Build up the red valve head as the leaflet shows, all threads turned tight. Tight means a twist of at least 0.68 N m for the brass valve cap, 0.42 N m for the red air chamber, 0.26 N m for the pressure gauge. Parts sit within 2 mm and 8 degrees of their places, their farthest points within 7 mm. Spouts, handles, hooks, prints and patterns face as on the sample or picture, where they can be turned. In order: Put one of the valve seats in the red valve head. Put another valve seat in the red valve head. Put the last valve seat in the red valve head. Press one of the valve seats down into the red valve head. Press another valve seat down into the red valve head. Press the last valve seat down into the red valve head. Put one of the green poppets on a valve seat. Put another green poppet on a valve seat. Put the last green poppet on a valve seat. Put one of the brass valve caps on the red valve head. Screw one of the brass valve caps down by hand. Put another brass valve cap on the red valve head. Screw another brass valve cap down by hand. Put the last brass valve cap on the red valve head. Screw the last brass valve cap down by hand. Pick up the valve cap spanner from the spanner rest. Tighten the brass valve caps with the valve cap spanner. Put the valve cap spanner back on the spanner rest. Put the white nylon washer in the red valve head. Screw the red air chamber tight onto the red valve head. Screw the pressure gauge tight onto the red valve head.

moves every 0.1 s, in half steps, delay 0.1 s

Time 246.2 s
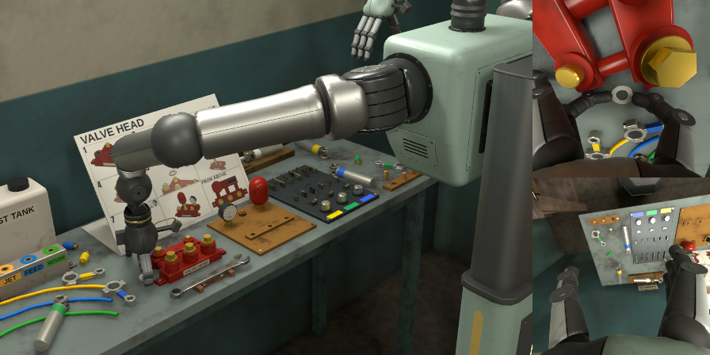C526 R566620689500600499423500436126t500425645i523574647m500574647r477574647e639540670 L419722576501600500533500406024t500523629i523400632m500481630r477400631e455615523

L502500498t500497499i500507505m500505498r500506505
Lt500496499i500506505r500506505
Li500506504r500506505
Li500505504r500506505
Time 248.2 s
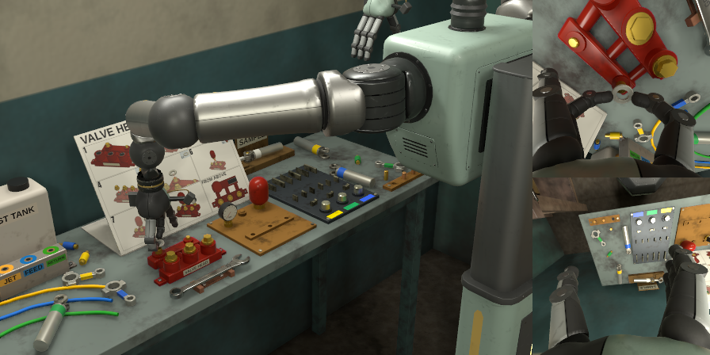C526 R566620689500600499423500436126t500425645i523574647m500574647r477574647e639539671 L426708590501600500492500400023t500523629i523409639m500482630r477409638e453608529

hold
L502498498
hold
L500502500
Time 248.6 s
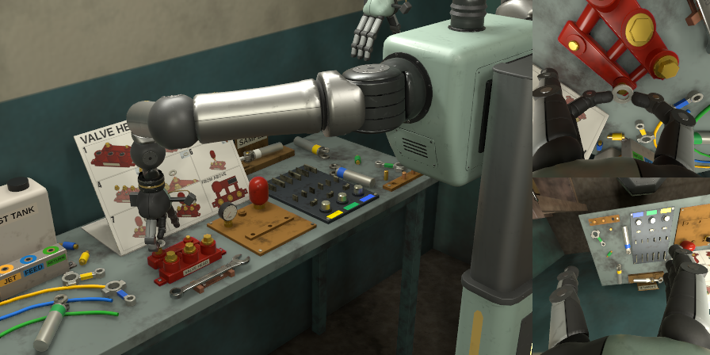C526 R566620689500600500423500436126t500425645i523574647m500574647r477574647e639539670 L426708590501600500491500400023t500523629i523409639m500482630r477409638e453608529

L500508500
L500510498
L500508498
hold
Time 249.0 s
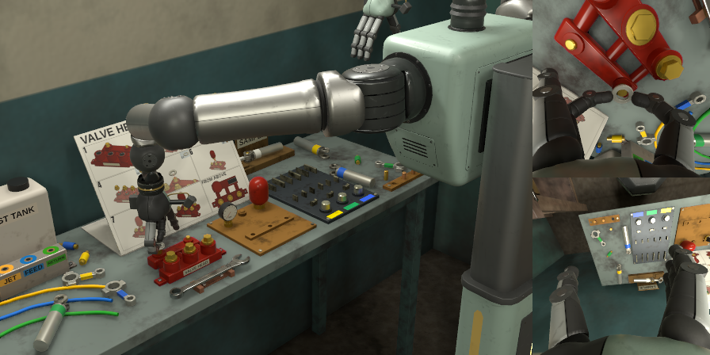C526 R566620689500600499423500436126t500425645i523574647m500574647r477574647e639539671 L425710590501600500492500400023t500523629i523409639m500482630r477409638e453609530

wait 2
L502498502
hold
L502502500
L502506500
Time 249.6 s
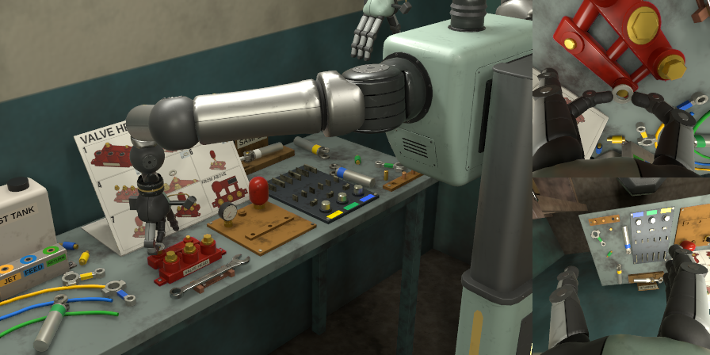C526 R566620689500600499423500436126t500425645i523574647m500574647r477574647e639539671 L425710590501600500492500400023t500523629i523409639m500482630r477409638e453610530

L502508500
L504508500
L502508500
L502506500
